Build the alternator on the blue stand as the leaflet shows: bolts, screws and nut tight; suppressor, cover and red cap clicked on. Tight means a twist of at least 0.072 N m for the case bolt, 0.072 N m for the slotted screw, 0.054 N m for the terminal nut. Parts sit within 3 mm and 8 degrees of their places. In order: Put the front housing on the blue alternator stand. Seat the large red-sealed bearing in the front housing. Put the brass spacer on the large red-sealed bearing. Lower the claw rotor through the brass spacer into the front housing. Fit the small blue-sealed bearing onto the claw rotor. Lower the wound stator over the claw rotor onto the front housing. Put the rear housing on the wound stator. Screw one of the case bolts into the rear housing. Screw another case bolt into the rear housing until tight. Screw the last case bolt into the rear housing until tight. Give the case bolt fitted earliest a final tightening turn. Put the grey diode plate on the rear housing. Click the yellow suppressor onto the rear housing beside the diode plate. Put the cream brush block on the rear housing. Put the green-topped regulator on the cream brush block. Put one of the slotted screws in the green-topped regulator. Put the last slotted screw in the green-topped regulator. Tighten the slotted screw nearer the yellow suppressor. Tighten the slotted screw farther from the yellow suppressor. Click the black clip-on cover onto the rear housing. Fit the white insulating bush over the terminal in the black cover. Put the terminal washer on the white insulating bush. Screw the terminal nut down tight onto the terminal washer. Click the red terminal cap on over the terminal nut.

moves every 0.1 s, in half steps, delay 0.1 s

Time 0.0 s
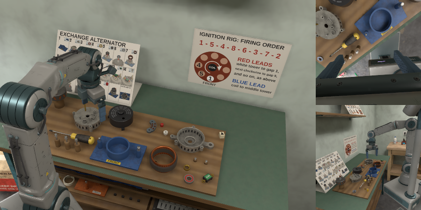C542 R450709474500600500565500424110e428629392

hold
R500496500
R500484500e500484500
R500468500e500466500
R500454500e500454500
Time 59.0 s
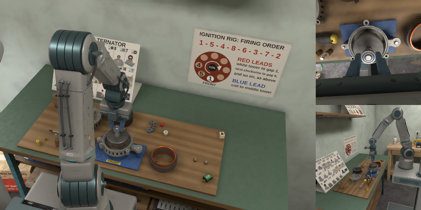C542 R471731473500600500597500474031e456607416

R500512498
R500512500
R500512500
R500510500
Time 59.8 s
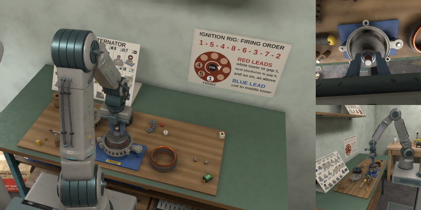C542 R471736473500600500597500474031e456609420

hold
R500500500
hold
hold
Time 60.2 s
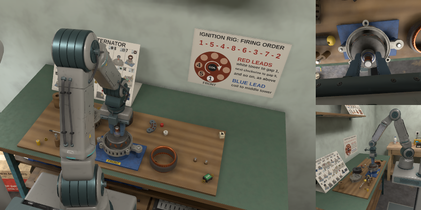C542 R471736473500600500597500474031e456609421

hold
hold
hold
R500500500500500500511
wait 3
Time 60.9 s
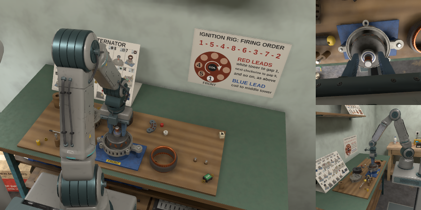C542 R471736473500600500597500474042e456609421

R500498500
R500484500
R502468500
R516452496
R533444492
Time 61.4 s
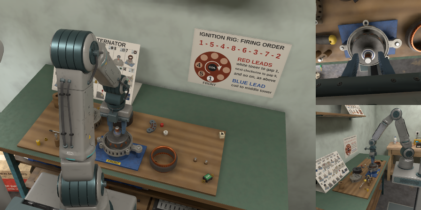C542 R471732473500600500597500474042e456608418

R564460482
R591484476500500500540
R604512472500500500540
R606532472500500500540
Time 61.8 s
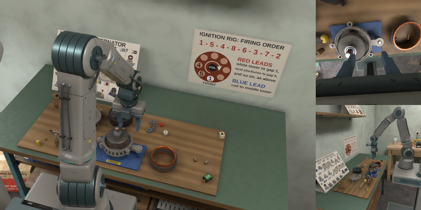C542 R486726469500600501597500474072e459606412

R599552474498500500528
R591566476
R583570478
R575564480
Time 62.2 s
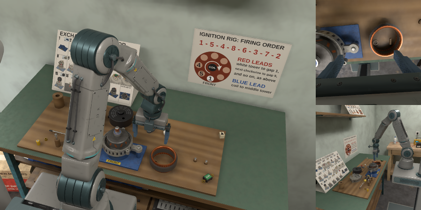C542 R506737465499600500597501474110e468610421

R558556484
R540548488
R521534495
R510522498
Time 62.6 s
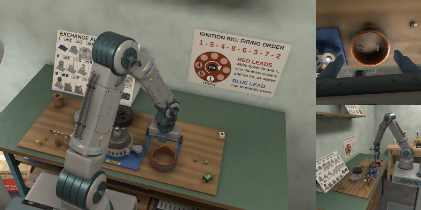C542 R517748462499600500597501474110e478616430

R502512500
R500504500
hold
hold
hold
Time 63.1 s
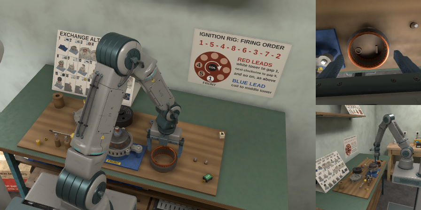C542 R518750462499600500597501474110e481618432

R500520500
R500536500
R500538500
R500524500
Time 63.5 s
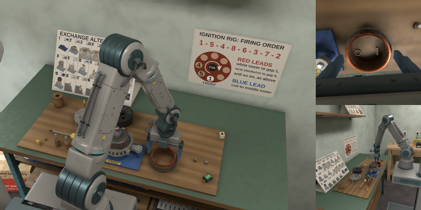C542 R518755462499600500597501474110e482620434

hold
R500504500
hold
R500500500502500500475
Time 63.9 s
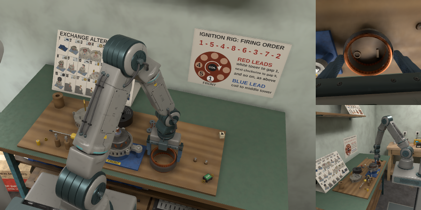C542 R518757462499600500597500474110e484622436

hold
hold
hold
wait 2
R500488500
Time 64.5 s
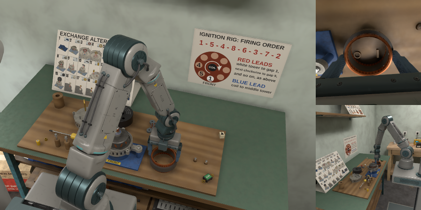C542 R518757462500600501597500474101e485622435

R498472500
R492444502
R483422504
R465406509
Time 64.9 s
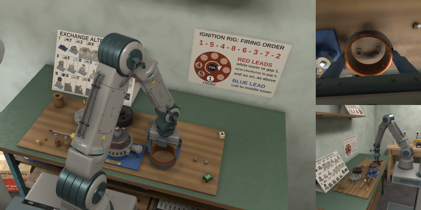C542 R517750462500600501597501474101e481619433

R450404514
R436410518
R430420517
R432428517
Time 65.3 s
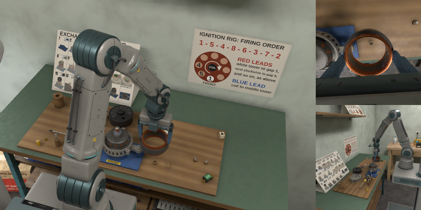C542 R506732465500600501597500474101e469610420

R438436517
R446446515500500500500
R452452514
R458462512
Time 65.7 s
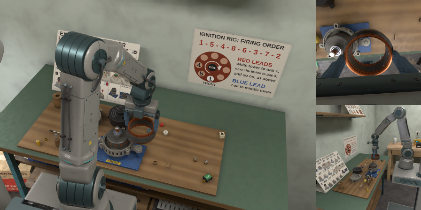C542 R493720467500600500597500474101e462605409

R464470511
R461482510
R455490511
R453494511
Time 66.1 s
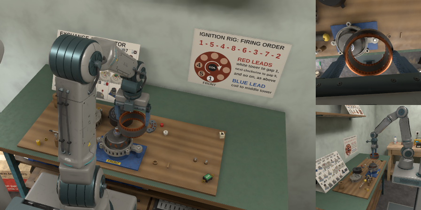C542 R485716470500600500597500474101e460604404

R456498513
R461508510
R463522507
R467532508
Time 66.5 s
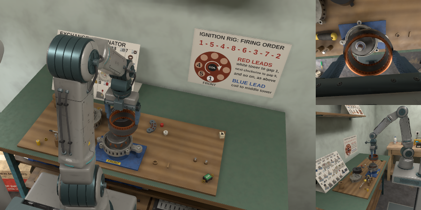C542 R476717472500600500597500474101e458604405

R473536507
R483534504
R490528500
R498518500
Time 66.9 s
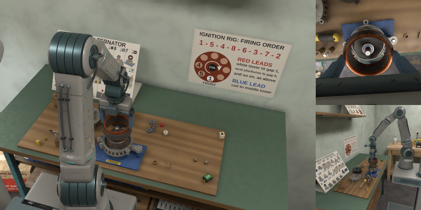C542 R471726473500600500597500474101e457605411

R500508500
hold
hold
hold
R500496500
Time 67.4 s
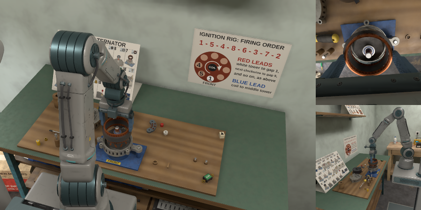C542 R471728473500600500597500474101e457606413

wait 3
R501498498
R501502498
R500506498
R500512500
R500520500
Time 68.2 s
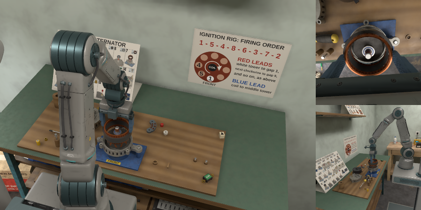C542 R471729473500600500597500474101e457607414

R500526498
R499530496e493512529
R499530496e493512531
R500524498e498510525
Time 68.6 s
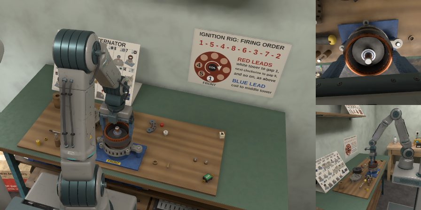C542 R471735473500600500597500474101e457608419

R500514500e504508516
R500506498e502506508
R500500500e501504504
R501498504e500504502
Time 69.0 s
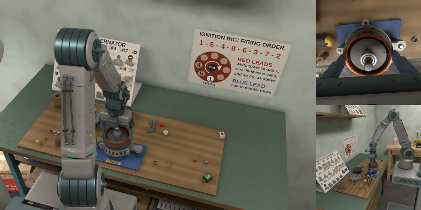C542 R471740473500600500597500474101e456610424

R503498505
hold
R500500500
hold
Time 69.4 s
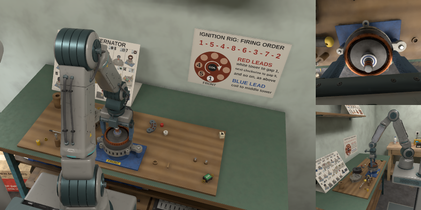C542 R471740473499600500597501474101e456610424

R500500498
hold
hold
R500496500
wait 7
R500500500500500500510
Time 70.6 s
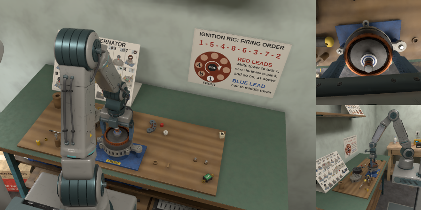C542 R471740473500600500597501474101e456610424

hold
hold
hold
R500496498
R500486498
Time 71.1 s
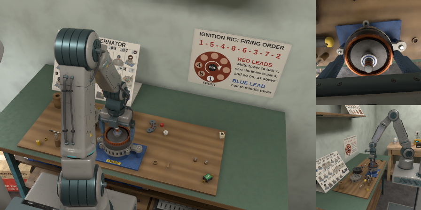C542 R471740473500600500597501474110e456610424

R500474500500498500500
R495462505500490500500
R489460515500478500500
R478470528500462500500
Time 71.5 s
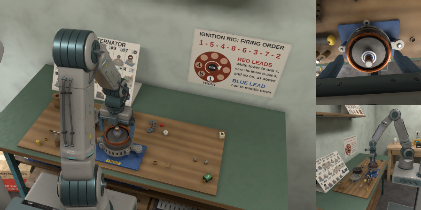C542 R471735473500600501597501477110e456609420

R470484538498448500483
R462494548500432500500
R456500556500422500500
R451504561500412500500
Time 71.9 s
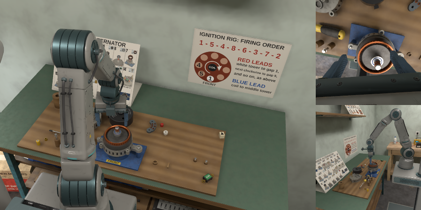C542 R465731481500600500599500512093e456609421

R450504566500408500500
R448504566500408500500
R448504564500408500500
R448504564500406502500
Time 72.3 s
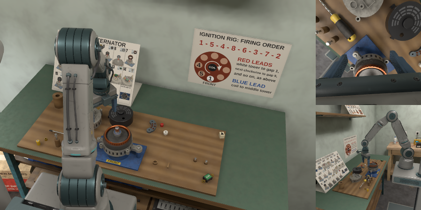C542 R454732493500600500572500569093e455613430

R448504566500406502500
R450502566502408500500
R450504564502412500500
R456502556500420502500
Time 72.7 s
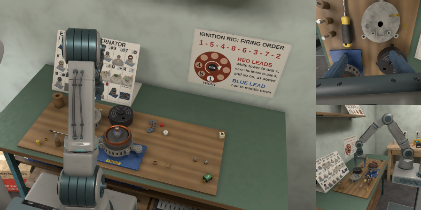C542 R443732507500600500513500599093e456619439

R464504546500432502500e498528535
R472510536502448500500
R476516527502462500500
R487516515500480500500
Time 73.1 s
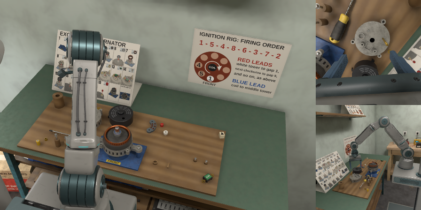C542 R435734516500600500464500593093e455625447

R499514504500492500500
R502508500
R500504498
hold
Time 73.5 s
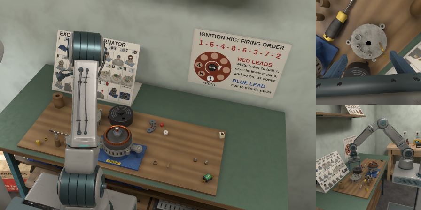C542 R433736518500600500455500589093e455627450

hold
R500522500
R502548501
R502564501
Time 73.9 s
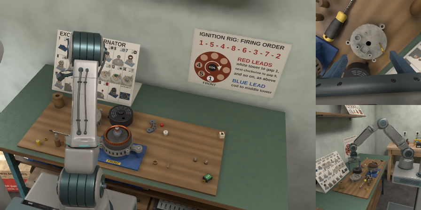C542 R433738518500600500455500589093e455628451

R500564500
R500562498
R500556498
R500542500
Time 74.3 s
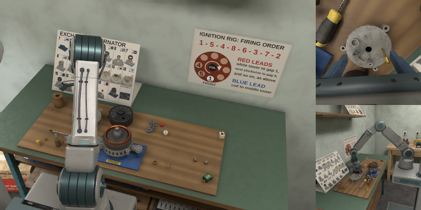C542 R433751518500600500455500590093e455634457

R500526500
hold
hold
hold
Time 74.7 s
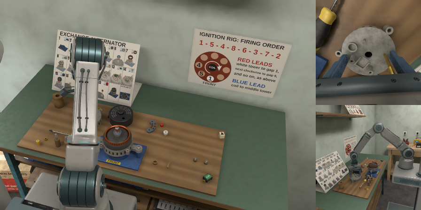C542 R433757518500600500455500589093e454637459

R500500500500500502469
hold
R502500500500500500500
hold
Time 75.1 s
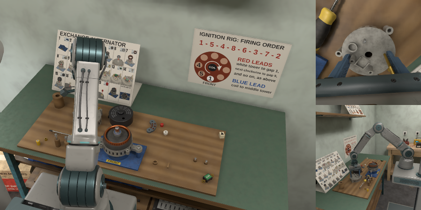C542 R433757518500600500455500589078e455637459

hold
hold
R500478500
R500456500
R501428498502504500500
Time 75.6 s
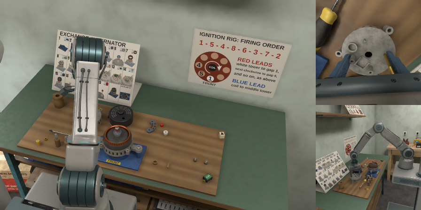C542 R433755518500600500455500589078e455637459

R508416490500510500500
R517420477500522500500
R528432464500534500500
R541442449500546500500
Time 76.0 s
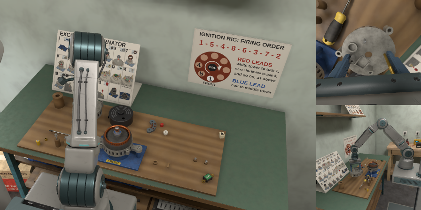C542 R436740515500600500466500594078e456628451

R547442439500556500500
R552444434500562500500
R552442434500564500500
R554444433498564500500
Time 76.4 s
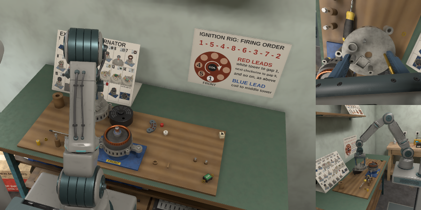C542 R446729503500600501505499600078e457617437

R552444434498562500500
R552450434500562500500
R552458434500562500500
R549472439500558500500
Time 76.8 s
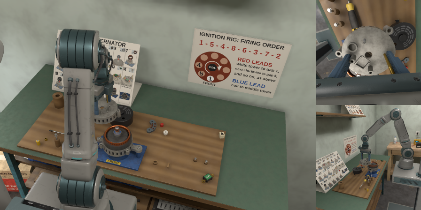C542 R457719490500600501549500587078e458609420

R544484444498552500500
R538492452498546499500
R535494457500542498500
R528496464500536500500
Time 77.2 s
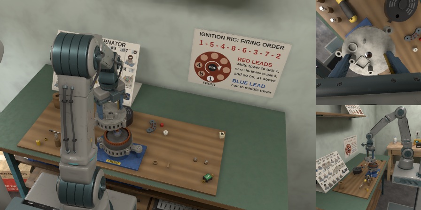C542 R466716479500600500577500564078e458605409

R525498467500530500500
R519508477500522500500
R512520483500514500500
R506528492
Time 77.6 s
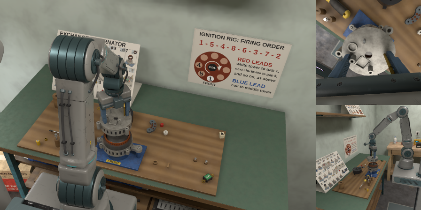C542 R471717473500600501588500548078e459604405

R501530498
R500522500500500500500
R500512498
R500504500
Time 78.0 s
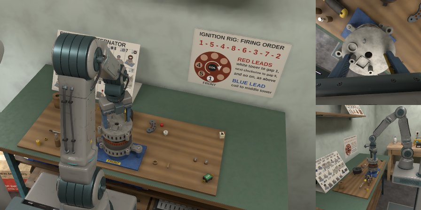C542 R471723472500600500589500546078e459605408

hold
hold
hold
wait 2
R500502500
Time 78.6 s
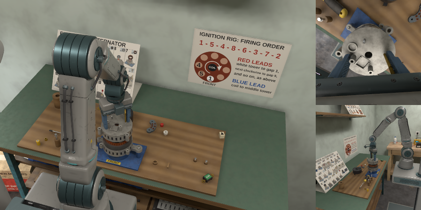C542 R471724472500600500589500546078e460605409

R500506498
R500508498
R502508500
R502508500
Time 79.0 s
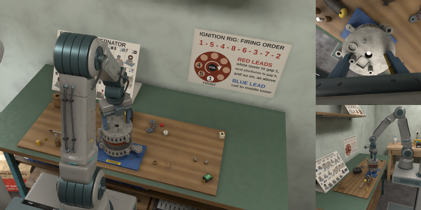C542 R471725472500600500589500546078e460606410

R500510500
R500510500
R500508500
R500508498
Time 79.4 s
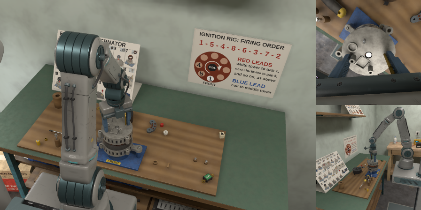C542 R471728472500600500589500546078e460606412

R500508498
R500510498
R500510500
R501508498
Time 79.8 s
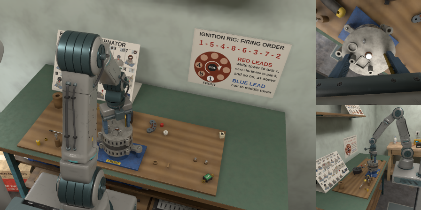C542 R471730472500600500589500546078e460607414

R501506498
R500506498
R500504500
R499502504
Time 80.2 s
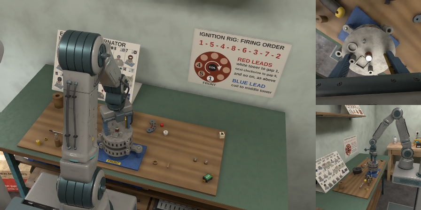C542 R471732472500600501589500546078e461607415

hold
R499500502
R501500498
hold
hold
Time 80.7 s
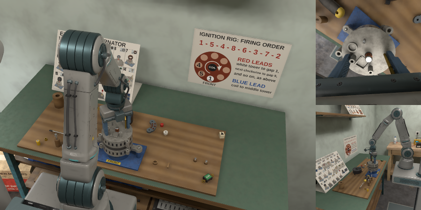C542 R471733473500600500589500546078e461607416

R501500498
hold
hold
R500496500
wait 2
R500498500
hold
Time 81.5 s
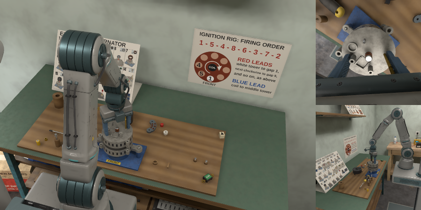C542 R471733472500600500589500546078e461607416

R500500500500500500510
hold
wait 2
R500486498
R500456498
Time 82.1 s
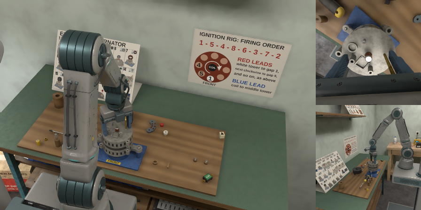C542 R471733472500600500589500546088e461607416

R500428500
R500416500
R496422501
R486442501500498500500
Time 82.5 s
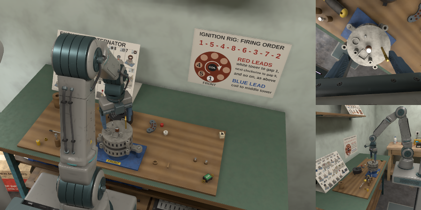C542 R471720472500600501589500546088e459605406

R466472502500494500500
R437510505498488500500
R417540508498482500460
R410560510500480500460
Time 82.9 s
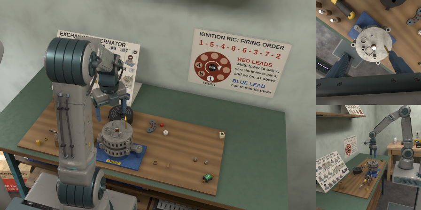C542 R464713472500600500587500550088e457604402

R409570508500482500460
R409572508500482500477
R413572507500482500500
R419568505500482502500
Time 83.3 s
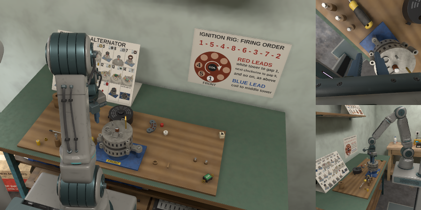C542 R446727474500600500579500561025e454606413

R431562505500486502500
R448554505502490501500
R466544504502492500500
R484530502
